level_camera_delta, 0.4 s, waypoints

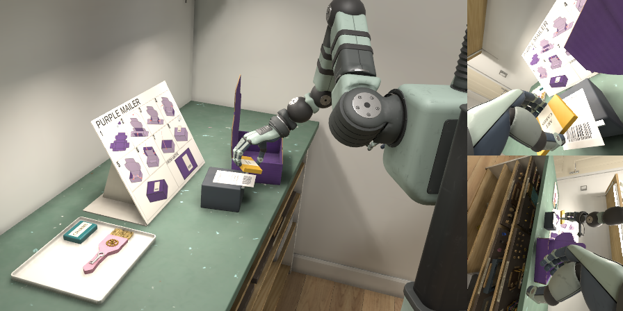R 481 562 1383, -29 80 53, -92 -8 -38, 39, tips 13 13 104, 18 65 105, 4 65 105, -11 66 102. L 74 561 1210, -22 97 -9, 92 24 32, 49, tips 12 -8 105, 17 -70 105, 3 -70 105, -10 -70 102. Base. Camera 699, 3 41 91, 100 -7 0

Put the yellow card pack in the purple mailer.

R500500500500500500501t500500500i500500500m500500500r500500500 L534509597501519489486t500486499i500508500m501504500r500503499 B500500500
